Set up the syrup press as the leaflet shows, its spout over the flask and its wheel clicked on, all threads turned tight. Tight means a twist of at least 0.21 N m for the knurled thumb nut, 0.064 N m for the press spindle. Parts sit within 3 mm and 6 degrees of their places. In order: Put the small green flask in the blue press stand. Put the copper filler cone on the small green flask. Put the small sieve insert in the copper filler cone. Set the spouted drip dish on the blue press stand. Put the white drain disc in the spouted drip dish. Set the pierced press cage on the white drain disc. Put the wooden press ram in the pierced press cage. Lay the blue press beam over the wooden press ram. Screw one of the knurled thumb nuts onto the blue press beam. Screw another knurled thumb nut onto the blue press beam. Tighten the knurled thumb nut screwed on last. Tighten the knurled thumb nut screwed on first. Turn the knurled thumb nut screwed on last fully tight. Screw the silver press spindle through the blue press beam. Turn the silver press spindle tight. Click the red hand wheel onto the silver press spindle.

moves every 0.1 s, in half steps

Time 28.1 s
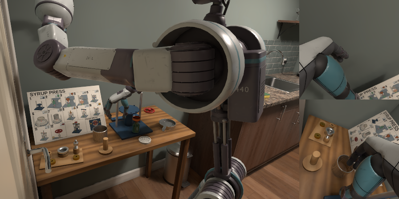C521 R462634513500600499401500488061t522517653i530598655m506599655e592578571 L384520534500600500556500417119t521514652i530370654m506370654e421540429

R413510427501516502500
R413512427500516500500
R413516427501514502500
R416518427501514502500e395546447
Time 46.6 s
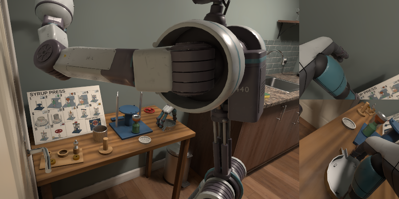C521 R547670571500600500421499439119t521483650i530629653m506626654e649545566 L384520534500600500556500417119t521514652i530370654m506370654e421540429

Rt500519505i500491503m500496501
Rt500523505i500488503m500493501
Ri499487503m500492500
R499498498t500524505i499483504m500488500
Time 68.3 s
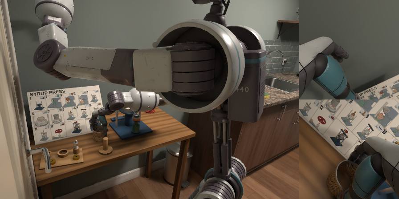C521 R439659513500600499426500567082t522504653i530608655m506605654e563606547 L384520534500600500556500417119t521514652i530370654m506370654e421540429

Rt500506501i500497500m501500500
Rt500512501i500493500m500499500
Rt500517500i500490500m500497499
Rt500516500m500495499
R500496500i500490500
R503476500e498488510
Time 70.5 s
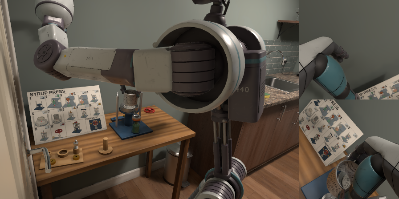C521 R482606541500600500412500547079t521507653i530606655m506606654e611567573 L384520534500600500556500417119t521514652i530370654m506370654e421541429

R497540596e539482496
R485552575t502515500i499490500e515502496
R482548554
R486528527
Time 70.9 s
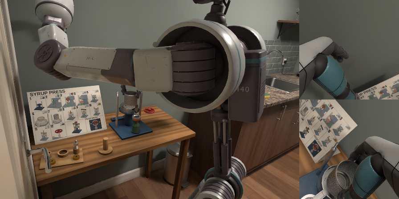C521 R480615557500600499411501546079t522507653i530606655m506606654e616566573 L384521534500600500556500417119t521514652i530370654m506370654e422540429

R495508509
hold
hold
hold
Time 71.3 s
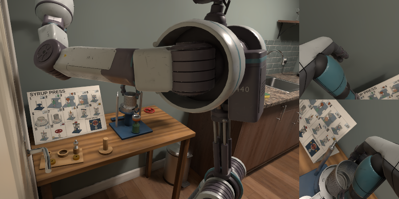C521 R479616559500600499412500547079t522507653i530606655m506606654e615567572 L384520534500600500556500417119t521514652i530370654m506370654e422540429

hold
R497500500
R497500500
R496502498501498502500
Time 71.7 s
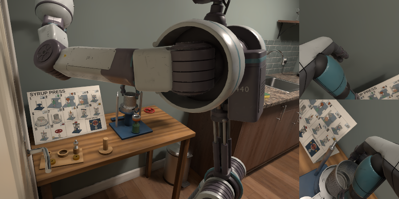C521 R479617559500600499412500547079t522507653i530606655m506606654e615567572 L384520534500600500556500417119t521514652i530370654m506370654e422540429

R496504498
R496506498
R497506500
R498506501t500515500m500495500
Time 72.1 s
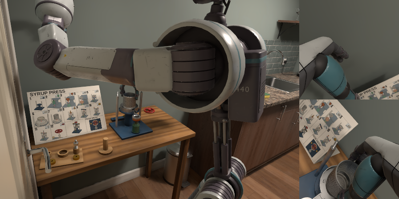C521 R478618558499600500411499546079t522507653i530606655m506606654e615568572 L384520534500600500556500417119t521514652i530370654m506370654e422540429

R501508502
R500508500
R502508499
R500508500
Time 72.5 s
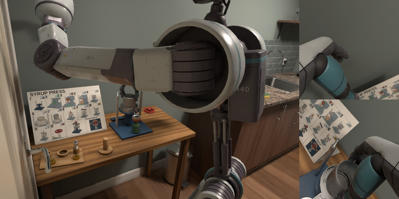C521 R478620558499600500411499546079t522506653i530606655m506606655e615569572 L384520534500600500556500417119t521514652i530370654m506370654e422540429

R500508500
R500506500
R499506498 L500500500
R500498500
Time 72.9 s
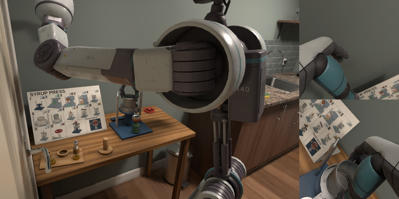C521 R478621558499600500411499546079t522507653i530606655m505606655e614569572 L384520534500600500556500417119t521514652i530370654m506370654e422540429

hold
R500498500
hold
hold
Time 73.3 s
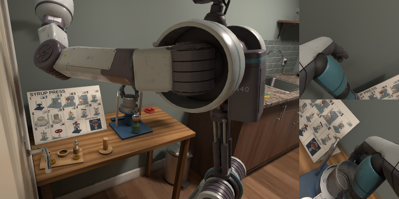C521 R478621558499600500411500546079t522506653i530606655m505606655e614569572 L384520534500600500556500417119t521514652i530370654m506370654e422540429

hold
R500492500
R500486500
hold
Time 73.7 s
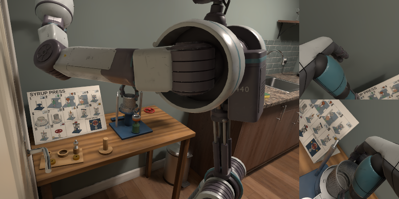C521 R478620558499600500411499546079t522506653i530606655m505606655e615569572 L384520534500600500556500417119t521514652i530370654m506370654e422540429

hold
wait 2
R500500500
R502502499500500497500
R503504497
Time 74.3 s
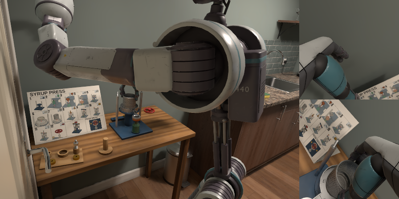C521 R478620558500600500411500546079t522506653i530606655m505606655e614569572 L384520534500600500556500417119t521514652i530370654m506370654e422540429

R502502499t499515500i500490500
R503506500
R500508500
hold
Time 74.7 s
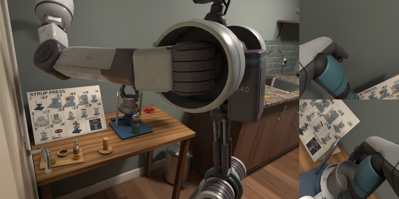C521 R478621558500600500411500546079t521506653i530606655m506606655e614569572 L384520534500600500556500417119t521514652i530370654m506370654e422540429

R499502498
R499504498
R499506498
R500506500
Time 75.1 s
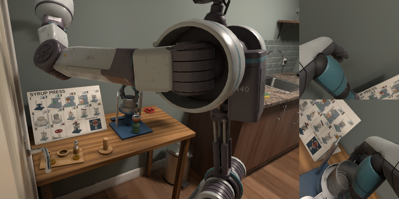C521 R478622558500600500411500546079t521506653i530606655m506606655e614570571 L384520534500600500556500417119t521514652i530370654m506370654e422540429

R500506500t501515500
R500508500
R500506500
R500504500
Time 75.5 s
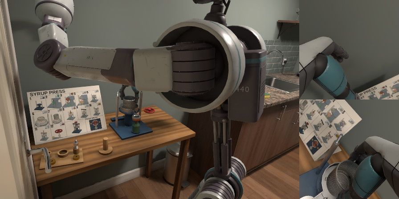C521 R478624558500600500411500546079t521506653i530606655m506606655e614570571 L384520534500600500556500417119t521514652i530370654m506370654e422540429

hold
R500498500
hold
hold
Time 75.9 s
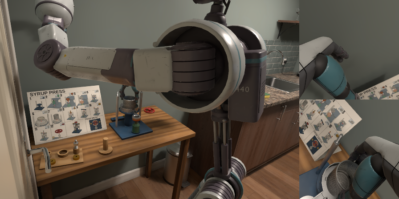C521 R478624558500600500411500546079t521506653i530606655m506606655e614570571 L384520534500600500556500417119t521514652i530370654m506370654e422540429

hold
hold
Rt502515500
R500500500t502512500i500492500m500496500
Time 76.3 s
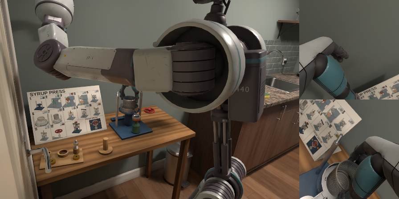C521 R478624558500600500411500546079t522506653i530606655m506606655e614570571 L384520534500600500556500417119t521514652i530370654m506370654e422540429

R500502500t500504500i500497500m500498500
Rt499500500i500501500m500501500
Rt499500500
Rt499500500i500501500m500501500
R500500500t500499500i500501500m500501500
R500498500t500498500i500503500m500503500
R500496500t500495500i500506500m500507500
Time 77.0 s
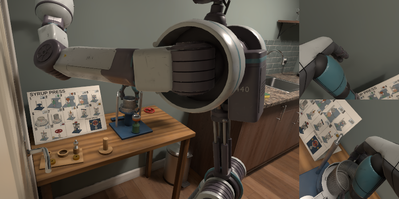C521 R478624558500600500411500546084t521504653i530609655m505608655e614570571 L384520534500600500556500417119t521514652i530370654m506370654e422540429

R500494500m500507500
R500488500t500498500
R500480500t500501500
R500468500i500501500
